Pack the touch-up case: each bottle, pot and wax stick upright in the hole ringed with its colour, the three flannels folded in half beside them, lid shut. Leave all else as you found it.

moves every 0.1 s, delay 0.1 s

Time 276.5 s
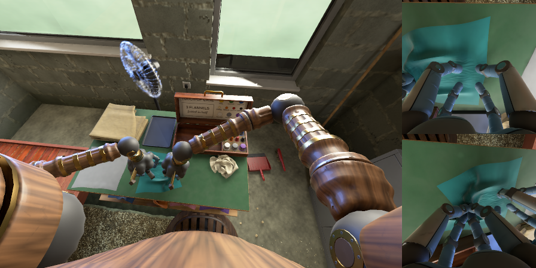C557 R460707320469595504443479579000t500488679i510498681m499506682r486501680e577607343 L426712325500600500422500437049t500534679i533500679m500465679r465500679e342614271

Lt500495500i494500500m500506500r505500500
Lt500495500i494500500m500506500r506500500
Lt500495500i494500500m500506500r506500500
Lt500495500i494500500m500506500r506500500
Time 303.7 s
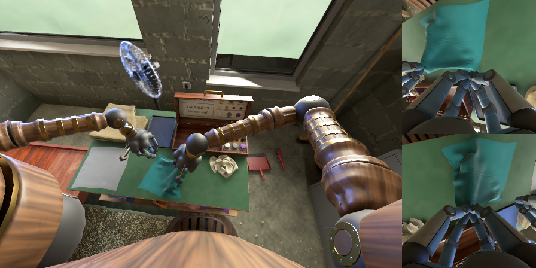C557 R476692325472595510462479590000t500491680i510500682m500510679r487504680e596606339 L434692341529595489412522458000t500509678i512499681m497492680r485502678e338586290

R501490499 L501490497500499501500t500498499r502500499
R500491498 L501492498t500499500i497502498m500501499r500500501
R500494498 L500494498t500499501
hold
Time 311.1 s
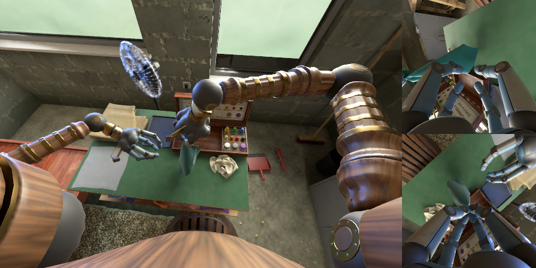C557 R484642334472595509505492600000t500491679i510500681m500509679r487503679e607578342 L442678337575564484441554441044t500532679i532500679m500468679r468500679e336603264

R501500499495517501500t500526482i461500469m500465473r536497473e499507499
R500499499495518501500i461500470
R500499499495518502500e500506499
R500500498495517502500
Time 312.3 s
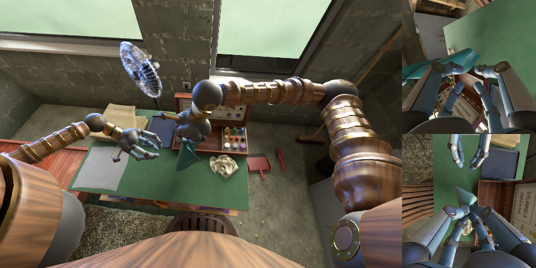C557 R484642334472596509573515567000t500491679i510500681m500509679r487503679e606590340 L442678337575564484441554441044t500532679i532500679m500468679r468500679e336603264

R500499499497511501500
R500499499497510501500r519497489
R501500499498509501500
R501500498
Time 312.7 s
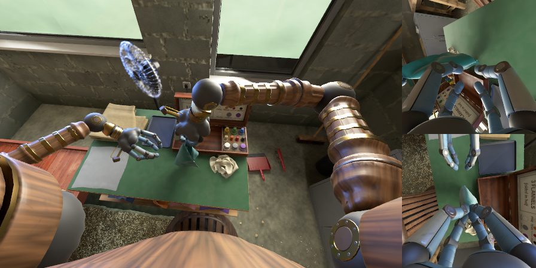C557 R484642334472596509583519553000t500491680i510500681m500509679r486503680e606592340 L442678337575564484441554441044t500532679i532500679m500468679r468500679e336603264

hold
R500499499500500500500
hold
hold
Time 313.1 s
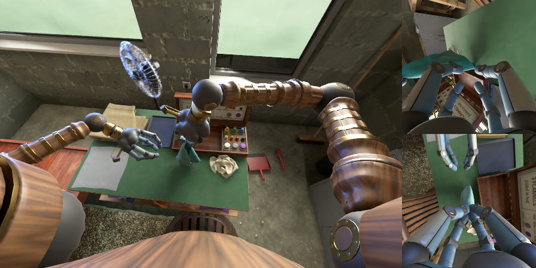C557 R484642334472596509584519551000t500491680i510500681m500509679r486503680e605592340 L442678337575564484441554441044t500532679i532500679m500468679r468500679e336603264

hold
hold
hold
hold
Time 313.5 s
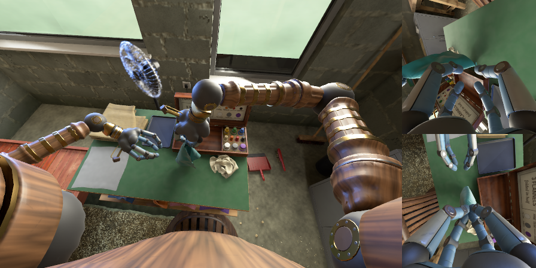C557 R484642334472596509584519551000t500491680i510500681m500509679r486503680e605592340 L442678337575564484441554441044t500532679i532500679m500468679r468500679e336603264

hold
hold
hold
hold
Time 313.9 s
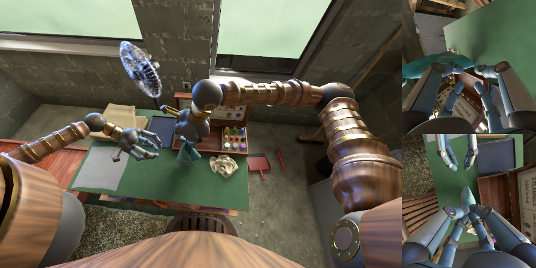C557 R484642334472596509584519551000t500491680i510500681m500509679r486503680e605592340 L442678337575564484441554441044t500532679i532500679m500468679r468500679e336603264

hold
hold
hold
hold
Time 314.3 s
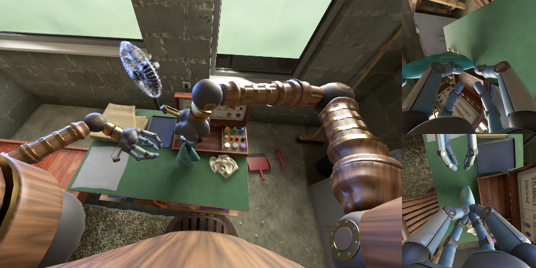C557 R484642334472596509584519551000t500491680i510500681m500509679r486503680e605592340 L442678337575564484441554441044t500532679i532500679m500468679r468500679e336603264

hold
hold
hold
hold
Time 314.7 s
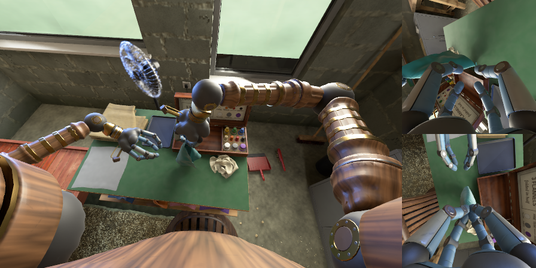C557 R484642334472596509584519551000t500491680i510500681m500509679r486503680e605592340 L442678337575564484441554441044t500532679i532500679m500468679r468500679e336603264

hold
hold
hold
hold
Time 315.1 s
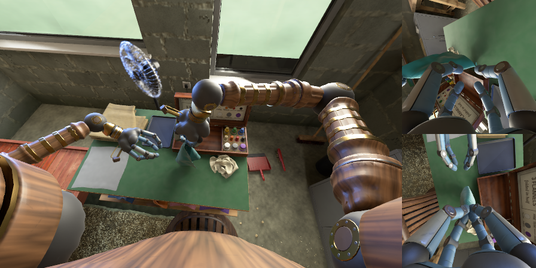C557 R484642334472596509584519551000t500491680i510500681m500509679r486503680e605592340 L442678337575564484441554441044t500532679i532500679m500468679r468500679e336603264

hold
hold
hold
hold
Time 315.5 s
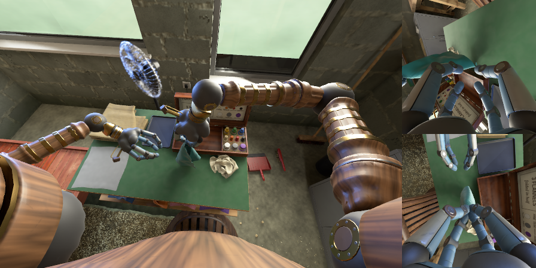C557 R484642334472596509584519551000t500491680i510500681m500509679r486503680e605592340 L442678337575564484441554441044t500532679i532500679m500468679r468500679e336603264

hold
hold
hold
hold
R501497499501497500500
